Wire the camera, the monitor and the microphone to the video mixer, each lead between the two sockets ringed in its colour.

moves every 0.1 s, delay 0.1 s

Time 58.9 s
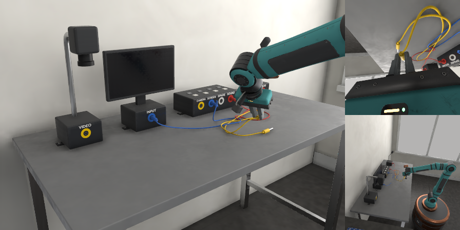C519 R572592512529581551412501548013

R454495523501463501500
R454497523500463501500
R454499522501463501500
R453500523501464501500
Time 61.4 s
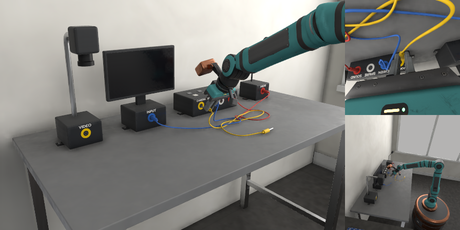C519 R536599551464580547420500439013

R507503514
R501501511
R496499508
R494499507
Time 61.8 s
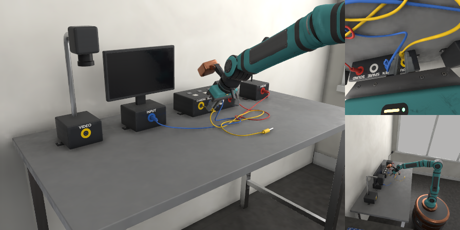C519 R537600556464580547420500439013

R494498507
R493499509
R491498511
R490499513
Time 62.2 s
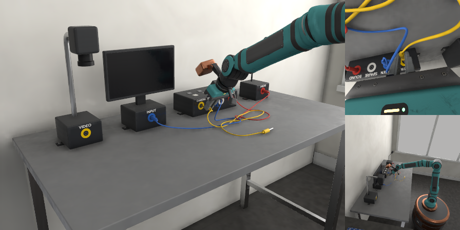C519 R535600559464580547420500440013

R490499512
R491499511
R492499510
R492499510501500501500
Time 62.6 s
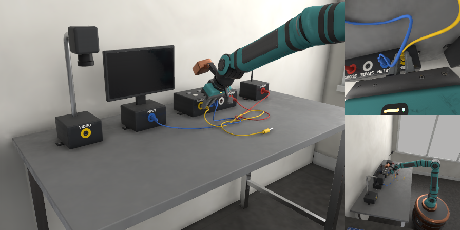C519 R532600562465581547420500440013

hold
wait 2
R499499500
R502499497
R502499496
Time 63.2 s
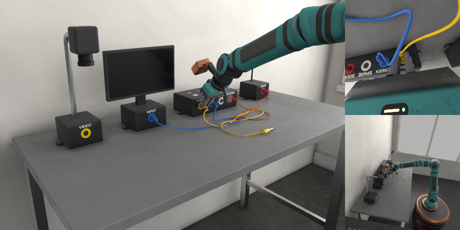C519 R531600563464581547420500440013

hold
hold
R501498497500500500519
R501498498
